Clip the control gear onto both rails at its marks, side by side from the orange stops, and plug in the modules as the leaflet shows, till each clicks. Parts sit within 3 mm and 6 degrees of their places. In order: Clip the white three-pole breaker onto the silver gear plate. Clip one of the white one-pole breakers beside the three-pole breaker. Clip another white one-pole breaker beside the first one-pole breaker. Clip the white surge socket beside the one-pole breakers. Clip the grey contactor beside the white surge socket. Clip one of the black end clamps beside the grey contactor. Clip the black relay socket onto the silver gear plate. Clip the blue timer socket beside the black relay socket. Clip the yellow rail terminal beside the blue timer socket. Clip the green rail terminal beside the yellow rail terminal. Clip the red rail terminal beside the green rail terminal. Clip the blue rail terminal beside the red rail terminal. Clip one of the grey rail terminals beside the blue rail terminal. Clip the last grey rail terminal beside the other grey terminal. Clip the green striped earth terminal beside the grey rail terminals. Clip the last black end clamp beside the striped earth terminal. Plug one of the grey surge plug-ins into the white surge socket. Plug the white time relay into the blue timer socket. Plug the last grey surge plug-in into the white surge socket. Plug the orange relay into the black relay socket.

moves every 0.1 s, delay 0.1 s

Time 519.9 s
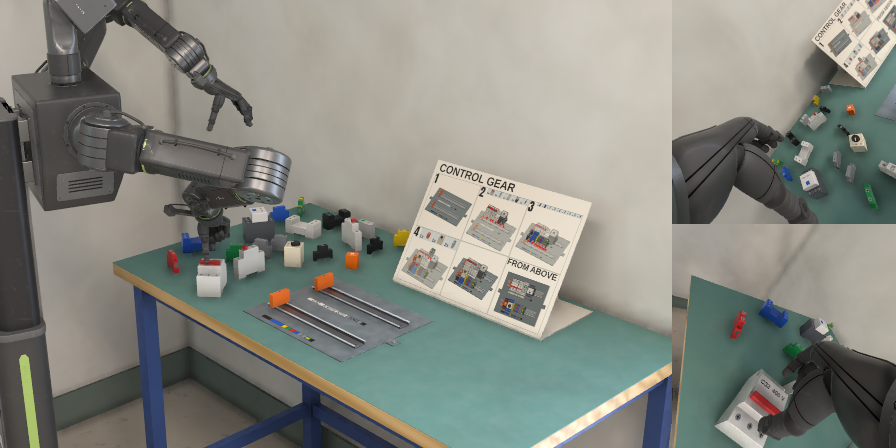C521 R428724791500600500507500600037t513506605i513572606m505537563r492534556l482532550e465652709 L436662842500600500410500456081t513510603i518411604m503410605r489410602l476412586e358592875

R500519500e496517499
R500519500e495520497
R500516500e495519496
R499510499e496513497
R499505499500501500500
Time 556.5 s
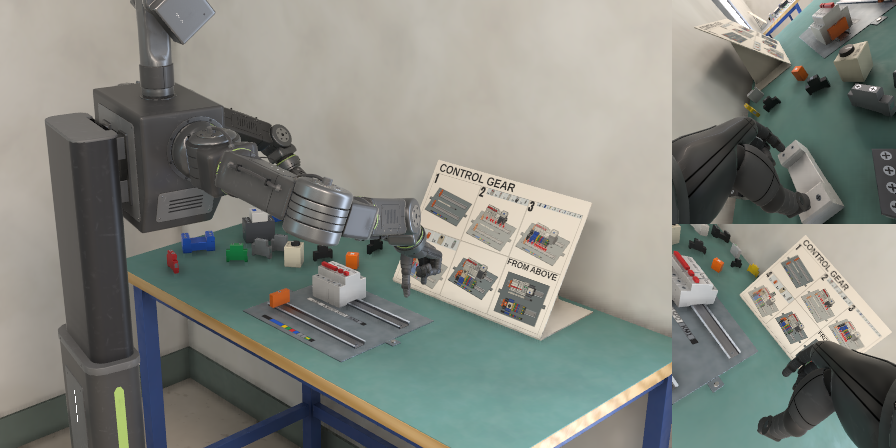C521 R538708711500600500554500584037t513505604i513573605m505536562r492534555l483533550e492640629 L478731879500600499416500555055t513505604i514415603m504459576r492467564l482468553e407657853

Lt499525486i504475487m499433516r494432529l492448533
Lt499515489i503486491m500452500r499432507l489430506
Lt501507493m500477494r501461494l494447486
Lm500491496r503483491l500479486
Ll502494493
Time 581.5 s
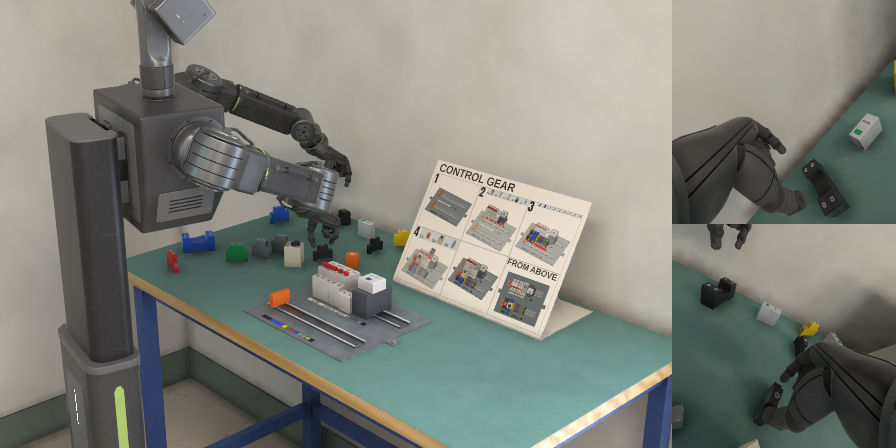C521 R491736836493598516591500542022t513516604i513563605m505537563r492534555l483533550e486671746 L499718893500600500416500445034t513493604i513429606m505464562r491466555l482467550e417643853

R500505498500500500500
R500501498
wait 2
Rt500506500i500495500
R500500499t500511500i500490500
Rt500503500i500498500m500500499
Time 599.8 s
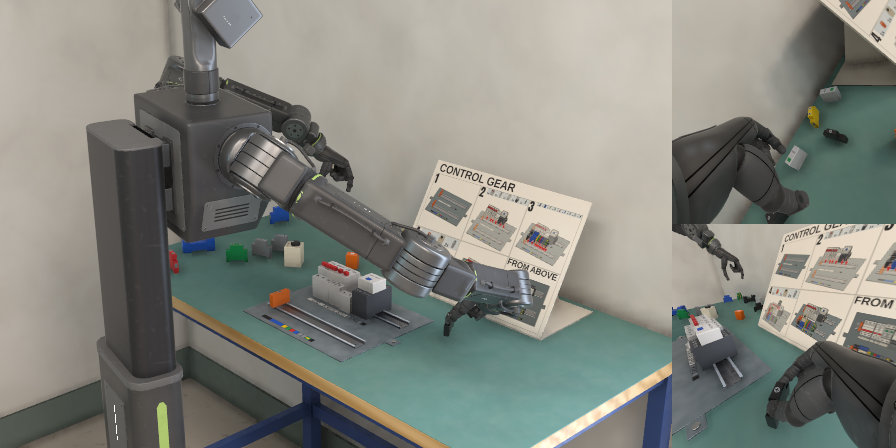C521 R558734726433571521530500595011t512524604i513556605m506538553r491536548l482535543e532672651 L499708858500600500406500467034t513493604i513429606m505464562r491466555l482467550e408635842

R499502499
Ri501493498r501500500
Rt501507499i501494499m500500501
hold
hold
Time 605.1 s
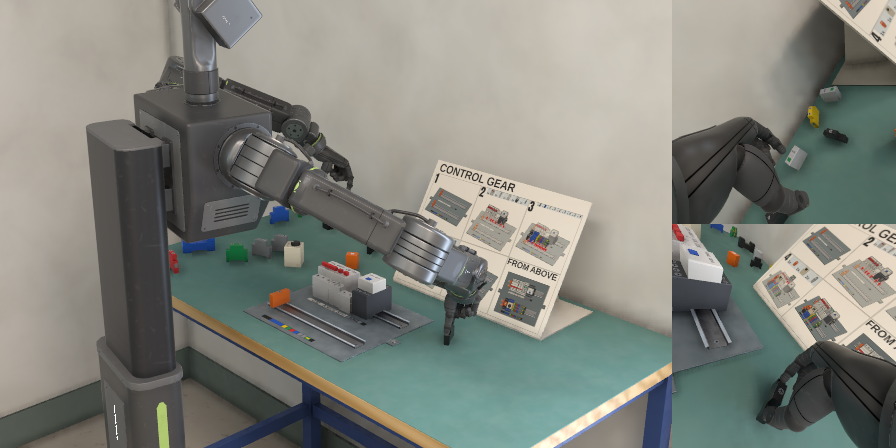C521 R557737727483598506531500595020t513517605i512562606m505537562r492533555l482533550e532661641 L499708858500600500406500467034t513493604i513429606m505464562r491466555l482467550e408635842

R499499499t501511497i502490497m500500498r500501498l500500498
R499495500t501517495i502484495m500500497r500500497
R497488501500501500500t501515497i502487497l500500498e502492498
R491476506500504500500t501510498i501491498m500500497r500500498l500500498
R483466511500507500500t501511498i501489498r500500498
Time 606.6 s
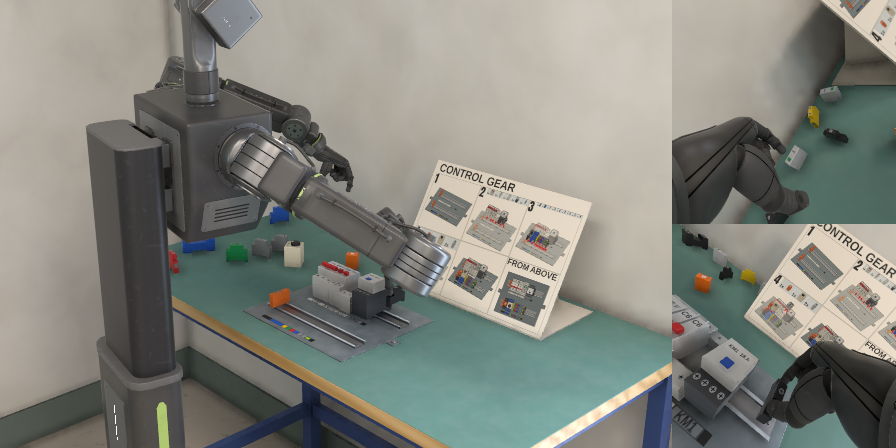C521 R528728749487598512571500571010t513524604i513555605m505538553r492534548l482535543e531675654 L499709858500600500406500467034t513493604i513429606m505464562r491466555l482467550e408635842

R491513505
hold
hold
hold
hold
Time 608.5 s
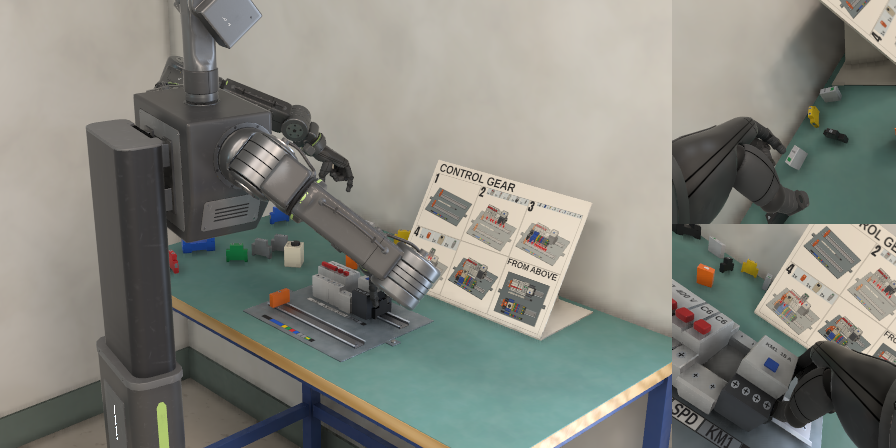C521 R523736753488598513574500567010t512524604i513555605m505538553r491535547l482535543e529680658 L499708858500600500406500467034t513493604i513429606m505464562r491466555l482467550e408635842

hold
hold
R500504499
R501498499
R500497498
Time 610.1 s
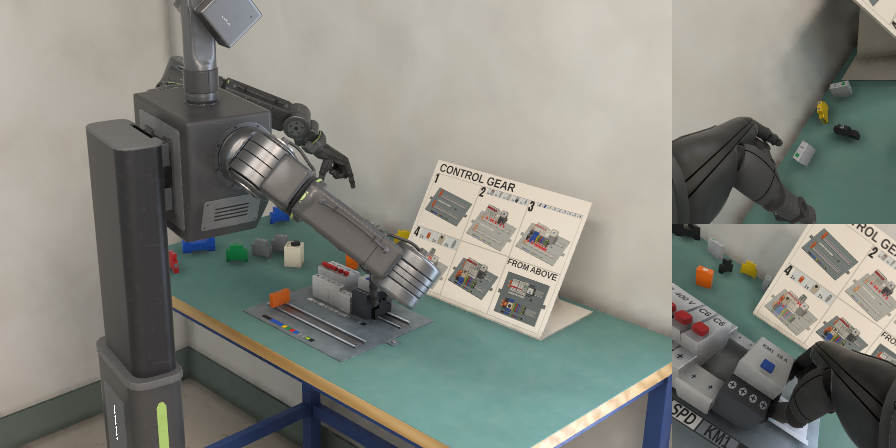C521 R524733751488598513574500567013t512522604i512557605m505538553r491535547l482535543e530678656 L499709870500600499408499460057t513508604i512413604m505464562r491466555l482467550e411636843

R527470458498495498500t500494500i500504500m500499504r500500501l500498502 L499529555501489500500
R534469446497493497500m500500505r500499505l500498505 L499540551501489499500
R539468439496492496500i500503500m500500505r500500504l500499503e497447442 L499546542501491499500
R541468435496491496500m500500505r500500503l501500502e490444442 L499546534501493499500
R542468434496491496500m500499504r500500502l501500501e483445445 L498538523502495500500
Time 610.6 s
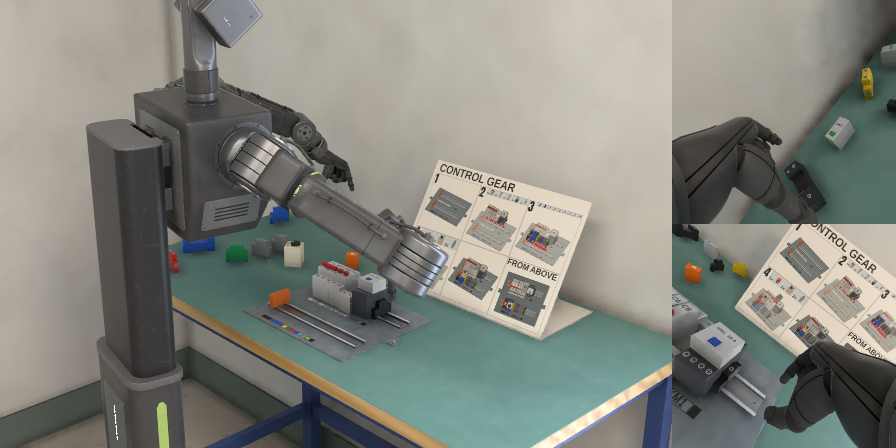C521 R536722734492599509568499573021t512516604i512562605m505537558r491535551l482533546e530661636 L499722888500600499414499449058t513509604i512413604m505464562r491466555l482467550e423646842

R542468433496492496500 L498528514
R542469433496492496500m500500502r500500502l500500501 L498516506
R541471435497492496500l500500501 L499508502501499500500
R537477442497493496500r500500502l500500501
R532484452498494496500l500500501
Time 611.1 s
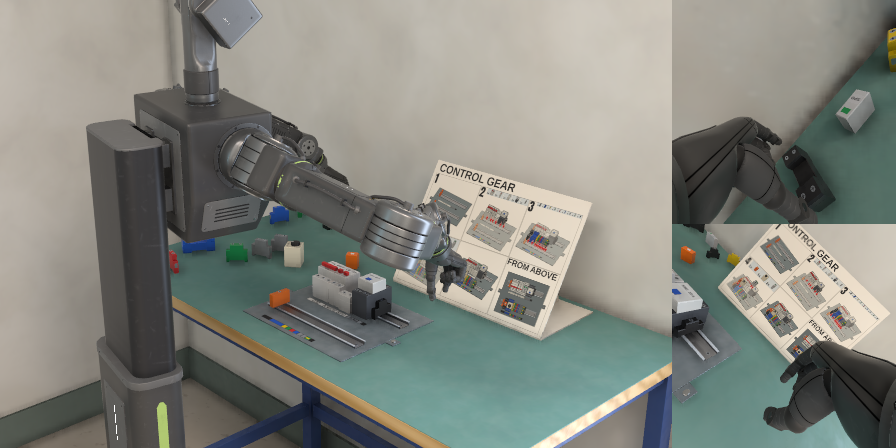C521 R555709705497600502559500581021t512516604i512562605m505537562r491535554l482533548e518643617 L499732893500600500416500446058t513509604i512413604m505464562r491466555l482467550e428653840

R522493466498496497500l500500501
R514499479499497498500r500499501l500500501
R506502489
R502502495l501500501
hold
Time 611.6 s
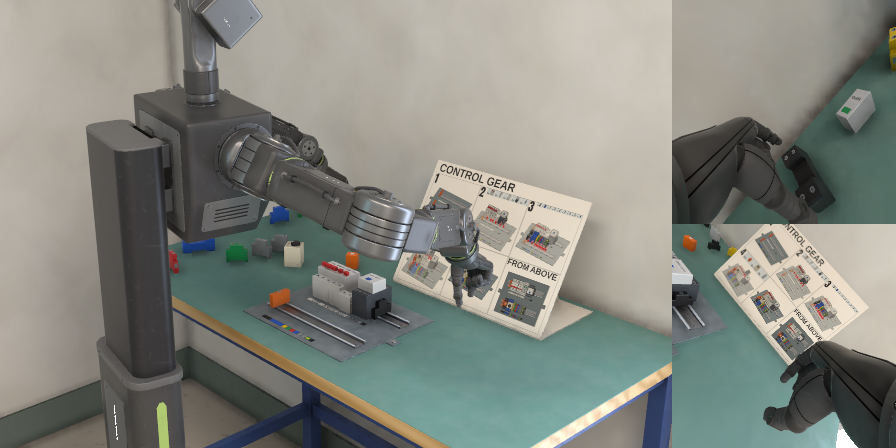C521 R561708696499600501555500583021t512516604i512562605m505537562r491534556l482533549e514640614 L499732893500600500416500446058t513509604i512413604m505464562r491466555l482467550e428653840

hold
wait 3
R498499500
hold
hold
hold
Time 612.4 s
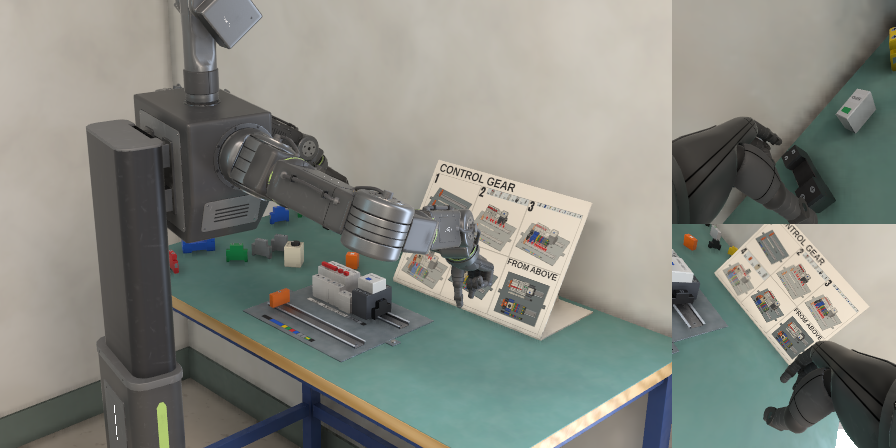C521 R561708696500600501555500583021t512516604i512562605m505537562r491534556l482533550e514640614 L499732893500600500416500446058t513509604i512413604m505464562r491466555l482467550e428653840

R499500500 L499504499
L500510498
L500515498
L501516498500500499500
L500511498
hold
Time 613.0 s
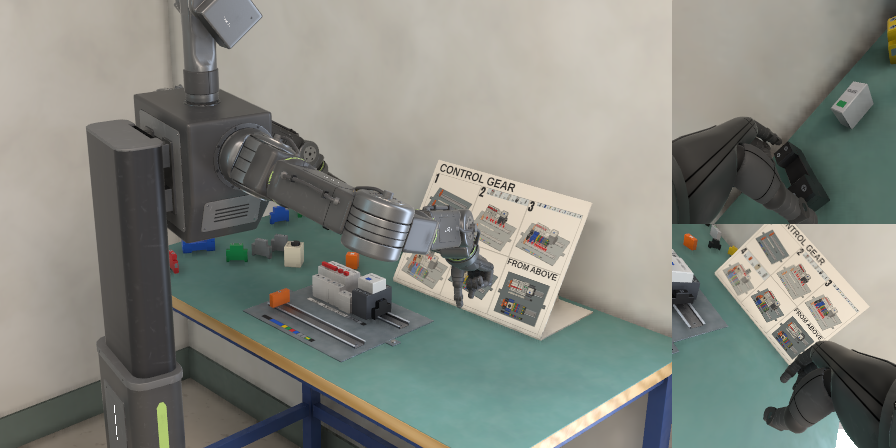C521 R561708696500600501555500583021t512516604i512562605m505537562r491534556l482533550e515640614 L499737893500600500416500446058t513509604i512413604m505464562r491466555l482467550e430657838

hold
hold
hold
L499500499t500492501i500505501
Lt500486501i500511501
Li500512500
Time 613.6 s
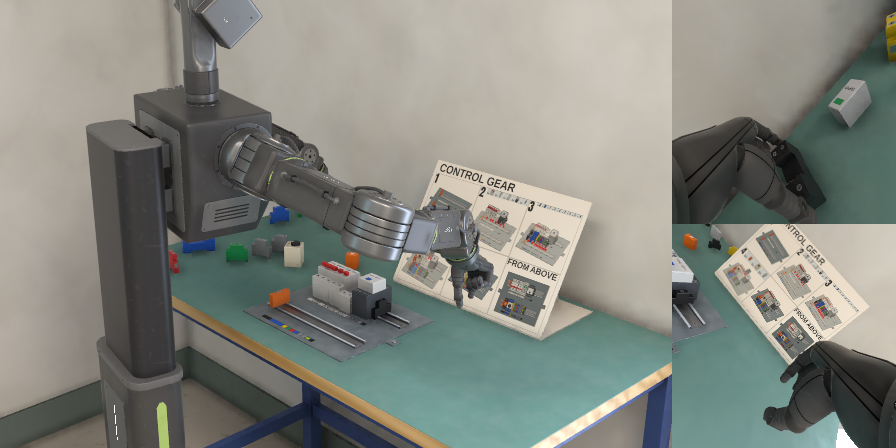C521 R561708696500600501555500583021t512516604i512562605m505537562r491534556l482533550e515640614 L499738893500600500416500446047t513501605i512419605m505464562r491466555l482467550e430657838

L499498499t500496501i500505501
L499494499t500487502i501514503m500500498r500500498l500500498
L499488499t501476501i502524502m500500497
L499477499t501474500i501526501r500500497e495481506
L499467499i501525500m500500497l501500498
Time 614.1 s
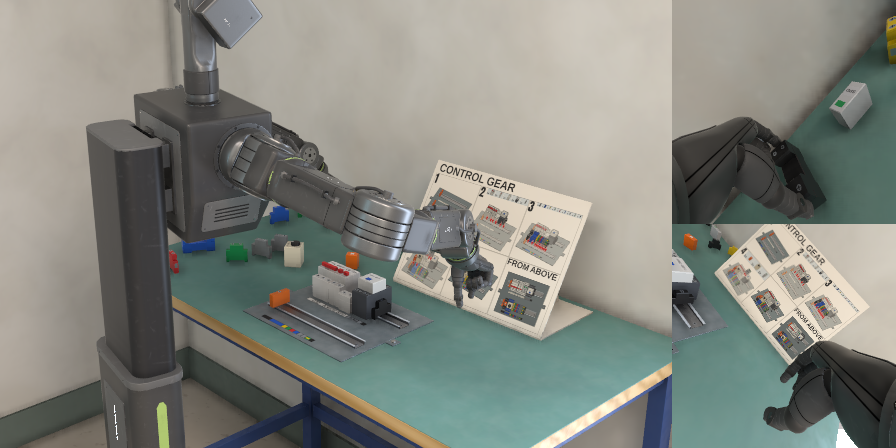C521 R561708696500600501555500583021t512516604i512562605m505537562r491534556l482533550e515640614 L499735893501600500416500446045t513500605i513421606m505463560r492466553l482467548e429655839

L499459499r500500498
L498457499m500500497r500500498l501500498
L498464499i501524500r500500498l500500498
L499474499
L499485499m500500498r500500498l500500498
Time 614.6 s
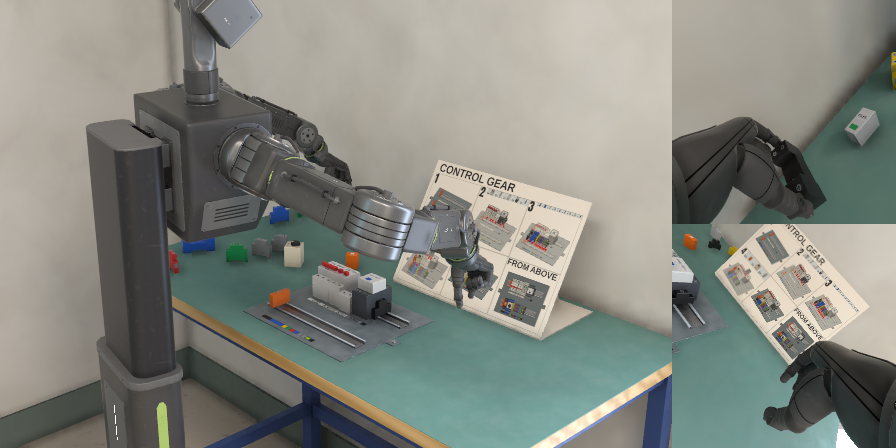C521 R561708696500600501555500583021t512516604i512562605m505537562r491534556l482533550e515640614 L499720893501600500416501446045t513500605i513421606m505463556r492467550l482467545e424645842

hold
hold
Lt502474499m500499498r500499499l500499499
hold
hold
B497501503
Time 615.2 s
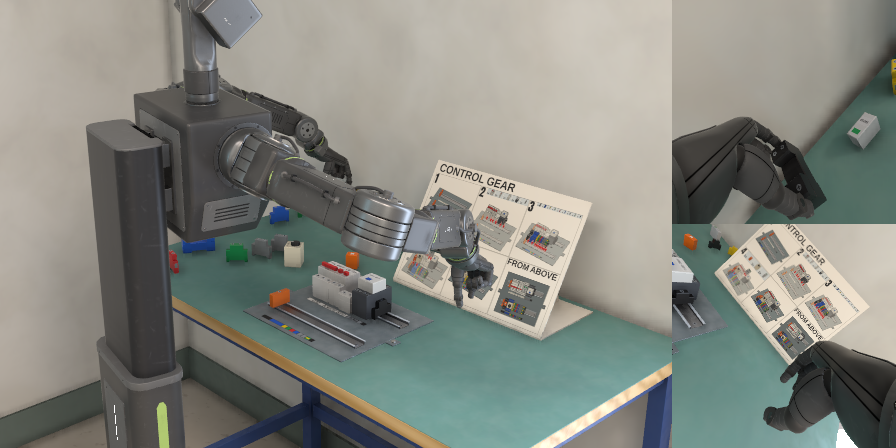C521 R561708696500600501555500583021t512516604i512562605m505537562r491534556l482533550e515640614 L499719893501600500416500446046t513500605i513421606m505462553r492466548l482466543e423644842

Lr500499499l500499500 B488504513
B474508528
B461511542
B451514553
B443516561
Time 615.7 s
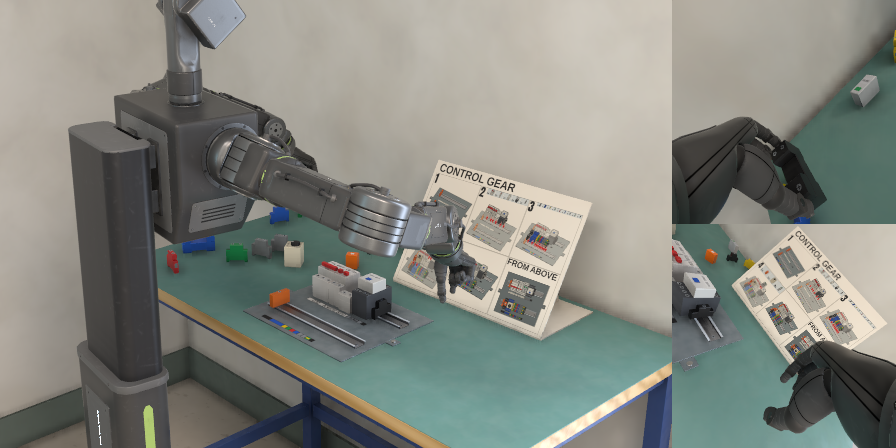C521 R547708707499600501545500589021t512516604i512562605m505537562r491534556l482533550e510639620 L464719896500600500423500437046t513500605i513421606m505462553r492465548l482465543e393643836

Lr499499499 B439517565
B440517565
B444516561
B451514553
B461511542
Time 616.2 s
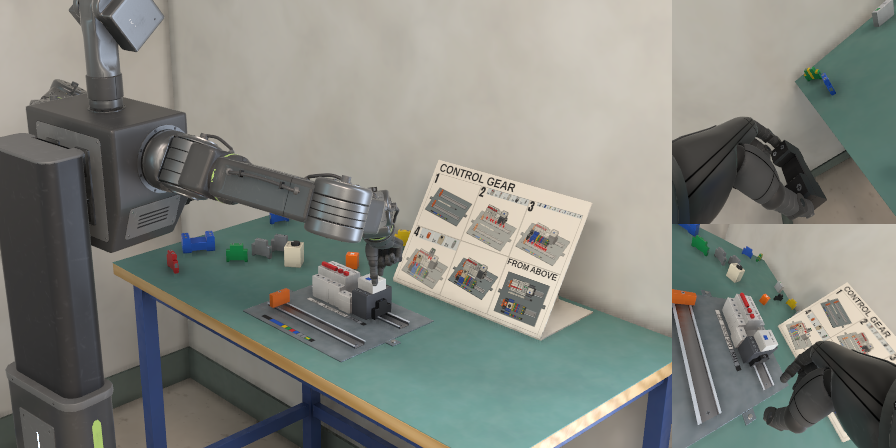C521 R514708724500600500525500597021t512516604i512562605m505537562r491534556l482533550e499640632 L392719889501600500439501421046t513500605i513421606m505462553r491464547l482465543e338644816

B473508529
B487504515
L503500500500500501500
hold
hold
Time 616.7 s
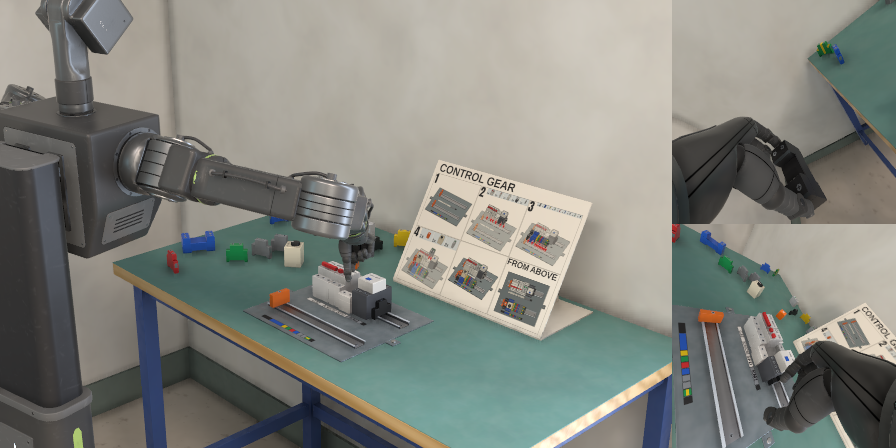C521 R507708728499600500519500598021t512516604i512562605m505537562r491534556l482533550e496640634 L376719886500600500443500418046t513500605i513421606m505462553r491464547l482465543e325644810

hold
hold
hold
L500499499
hold
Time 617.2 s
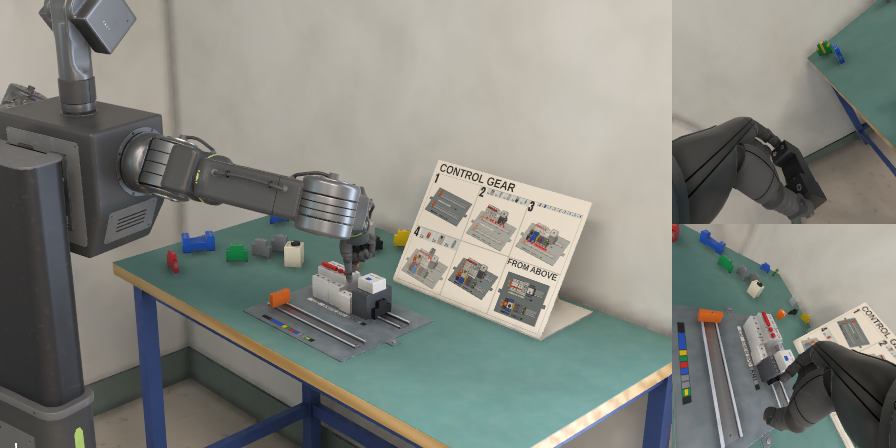C521 R507708727500600501519500598021t512516604i512562605m505537562r491534556l482533550e496640634 L375718885500600500443500418046t513500605i513421606m505462553r491464547l482465543e325644810

hold
hold
hold
L502494494
L507490489
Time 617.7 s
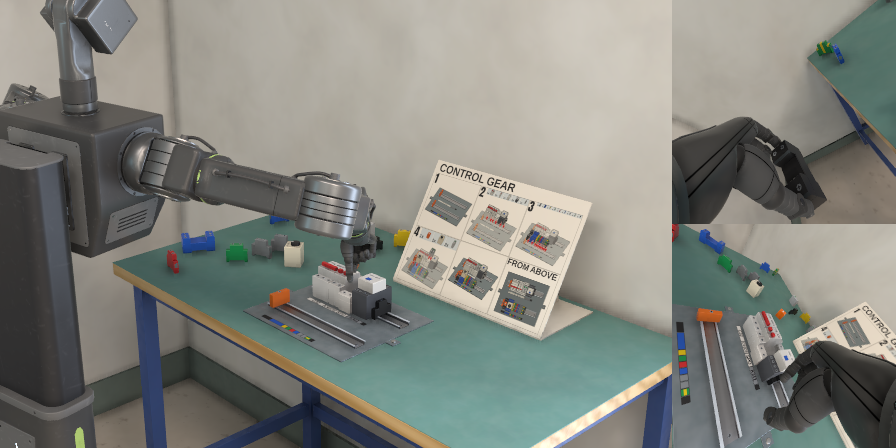C521 R507708728499600500519500598021t512516604i512562605m505537562r491534556l482533550e496640634 L376718885500600500443500418046t513500605i513421606m505462553r491464547l482465543e325644810

L517484478500501500500
L526480466500502500500
L536480452500503500500
L543483442500503500500
L548489435500503500500e500489500
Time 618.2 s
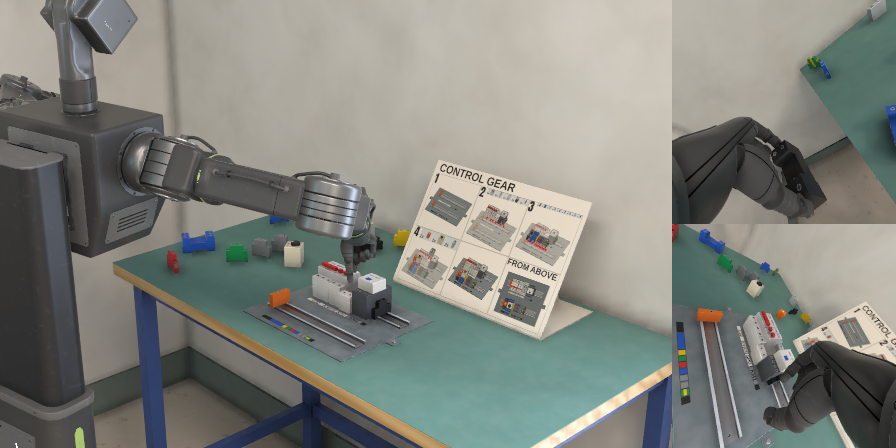C521 R507708728499600500519500598021t512516604i512562605m505537562r491534556l482533550e496640634 L388711870500600501441500419046t513500605i513421606m505462553r491464547l482465543e320637809

L551494432499503500500e508494503
L553497430499504499500e515497505
L553499430499504499500
L553499429500504499500
L552499430500504500500
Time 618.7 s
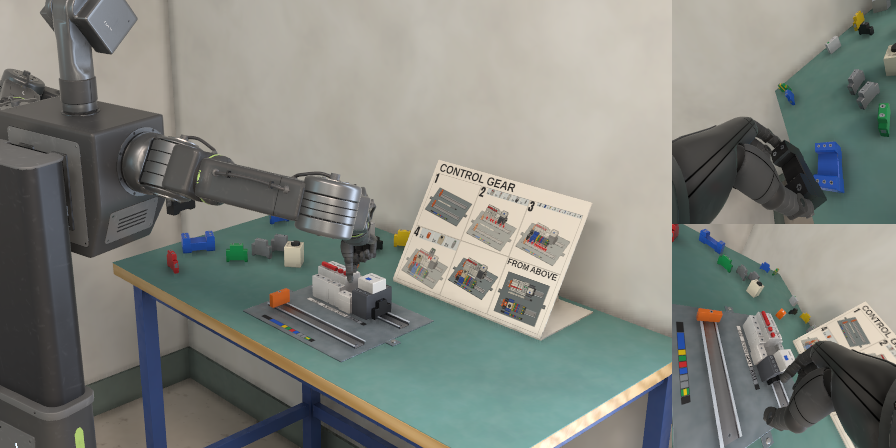C521 R507708728499600500519500598021t512516604i512562605m505537562r491534556l482533550e496640634 L407711845500600501437500422046t513500605i513421606m505462553r491464547l482465543e325636810

L552499430500504500500e541503509
L552500430499504500500e547503507
L552499431499504499500e554505505
L552499430e559508502
L552500430500504500500e562508499
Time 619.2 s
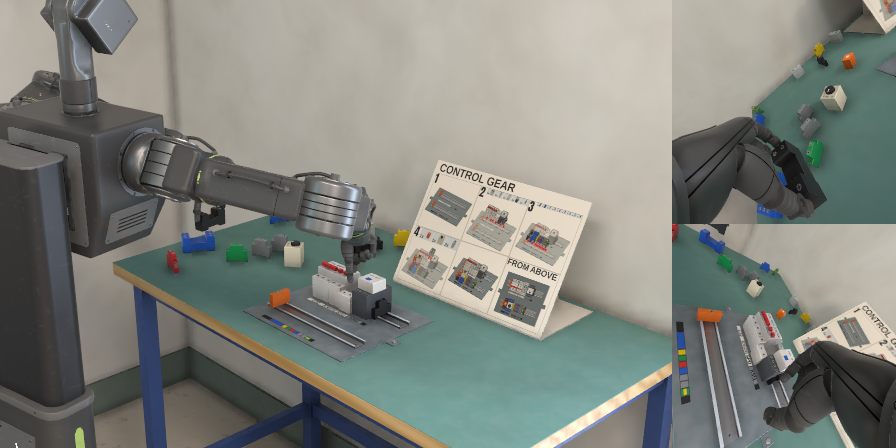C521 R507708728499600500519500598021t512516604i512562605m505537562r491534556l482533550e496640634 L429711817500600500434500425046t513500605i513421606m505462553r491464547l482465543e344638813

L552499431500504500500e567508494
L552500431500504500500e569508489
L552499431499504499500e570508483
L551499430499504499500e571505477
L551499431500504499500e573498470
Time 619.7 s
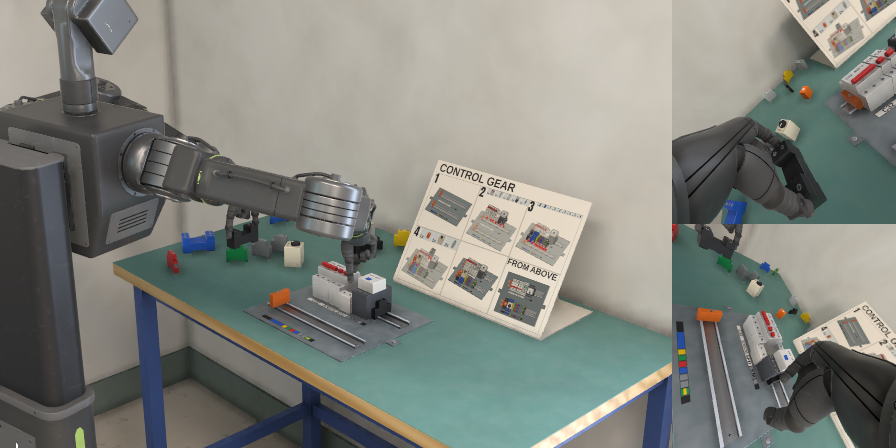C521 R508708727499600500519500598021t512516604i512562605m505537562r491534556l482533550e496640634 L450711790500600500430500429046t513500605i513421606m505462553r491464547l482465543e371641808

L550501432500504499500e571500464
L548505434e565507460
L542517442500503499500e552520461
L534531452e538541463
L523543468500502499500e519558470
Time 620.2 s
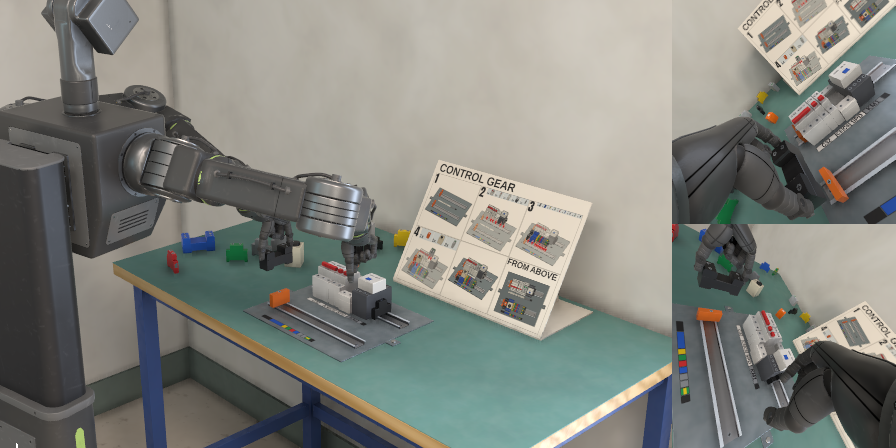C521 R508708727499600501519500598021t512516604i512562605m505537562r491534556l482533550e496640634 L469715765500600500427500432046t513500605i513421606m505462553r491464547l482465543e396645793

L513550481e503567476
L504545492e494560482
L500535497e490547487
L498521500e492529492
L497511502
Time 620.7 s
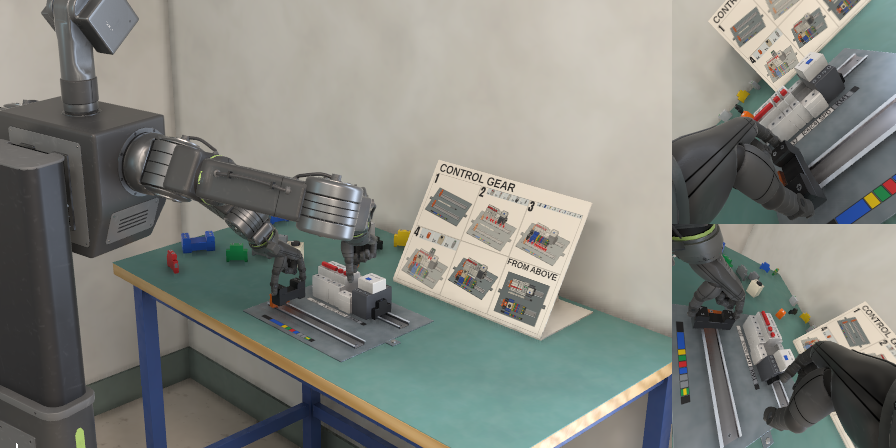C521 R507708727499600500519500598021t512516604i512562605m505537562r491534556l482533550e496640634 L473732759500600500426500433046t513500605i513421606m505462553r491464547l482465543e395666786

hold
L498501501
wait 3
L498499500
L497499501
hold
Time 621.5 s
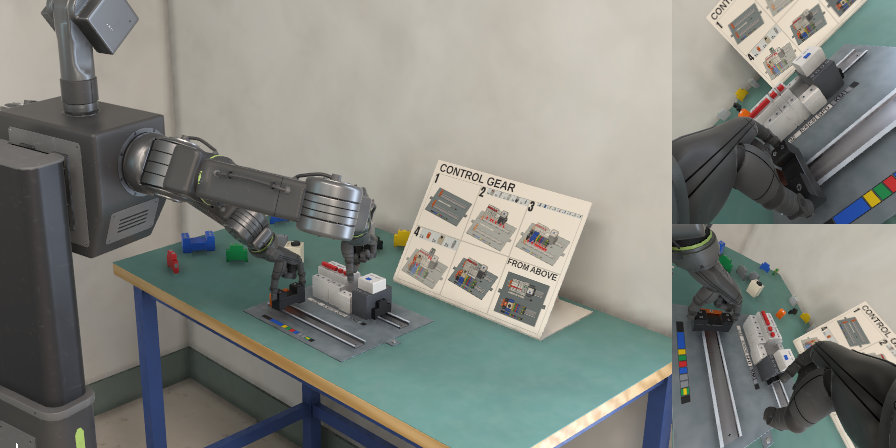C521 R507708727499600501519500598021t512516604i512562605m505537562r491534556l482533550e496640634 L473732760501600500426501433046t513500605i513421606m505462553r491464547l482465543e395668786

Lt500473499i501523500
hold
hold
L496502504501500501500
L493505507502500501500
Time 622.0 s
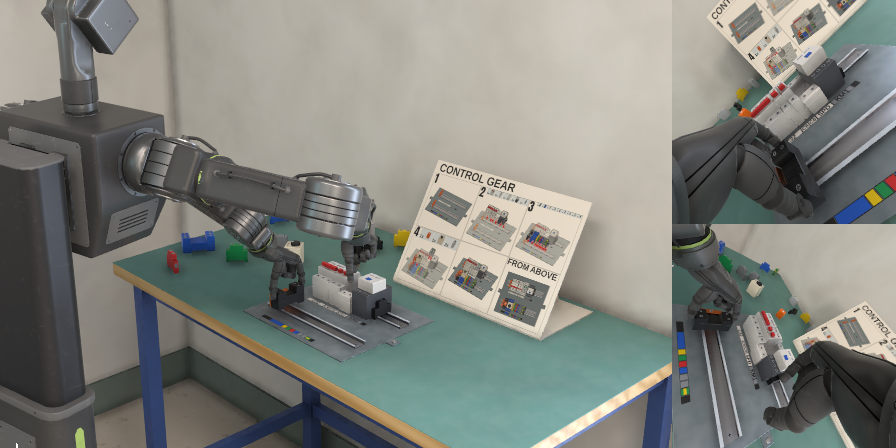C521 R507708727499600501519500598021t512516604i512562605m505537562r491534556l482533550e496640634 L473732760500600500426501433046t512500605i513421606m505462553r491464547l482465543e394668786

L493507507502500501500
L495508504
L497509502t502474499
L498510501
L499512501
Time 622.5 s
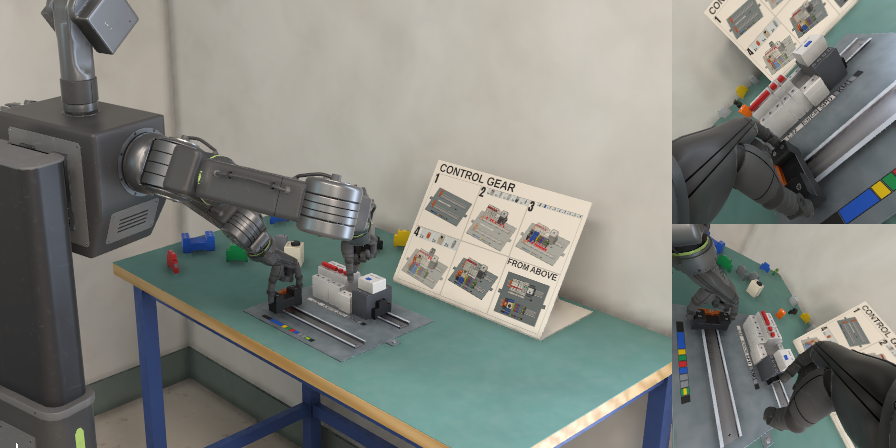C521 R508708727499600501519500598021t512516604i512562605m505537562r491534556l482533550e496640634 L471736762499600502426501433046t513500605i513421606m505462553r491464547l482465543e393669786

L498512500
L498512500
L498510501t501475500i502525500
L499503501
L499496500
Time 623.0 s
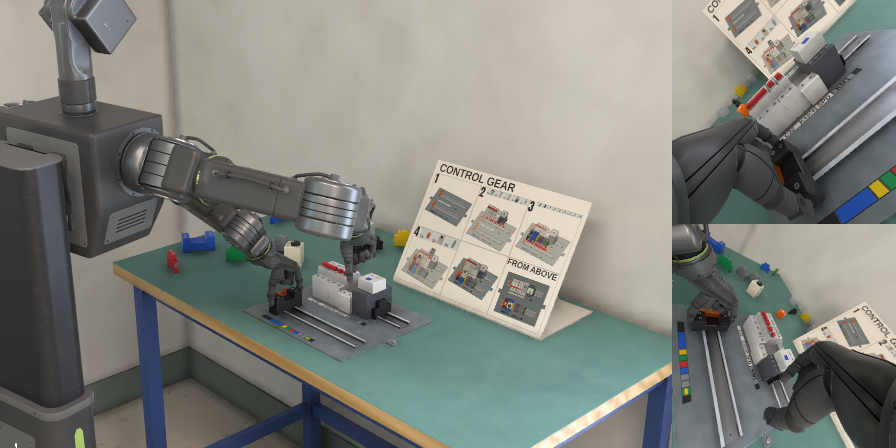C521 R507708727499600501519500598021t512516604i512562605m505537562r491534556l482533550e496640634 L471737762500600502426501433046t513500605i513421606m505462553r491464547l482465543e393670786

L499495500
hold
hold
hold
hold
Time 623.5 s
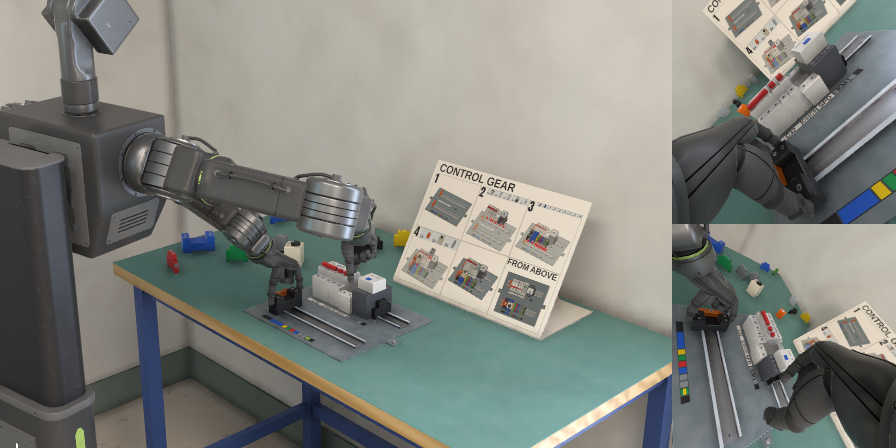C521 R507708727499600501519500598021t512516604i512562605m505537562r491534556l482533550e496640634 L471736762499600502426501432046t513501605i513422606m505462553r491464547l482465543e393670786

hold
L499497499t500487501i500512501
L499495499t500499500i500500501
L498490500t500501500i500499500e502492503
L496484503500501500500t500502500i500499500
L491474510500502500500t500502500i500499500
L485465520500503500500t500502500i500497499
